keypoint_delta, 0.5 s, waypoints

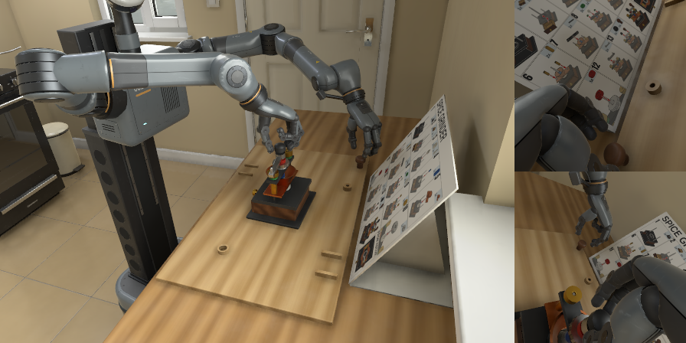R 25 419 809, 0 100 -1, 94 0 33, 29, tips 16 25 124, 26 70 125, 6 70 124, -13 40 66. L 266 535 978, 0 100 0, -48 0 88, 41, tips 16 -18 124, 26 -76 125, 6 -76 125, -13 -40 66. Base. Camera 610, -3 52 85, 100 7 0

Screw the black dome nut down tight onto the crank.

R500500495536500467462500540t501499500i500500500m500499500r500500499 L500500499498501505502501497t500500500i500500500m500500500r500500500 B500500500
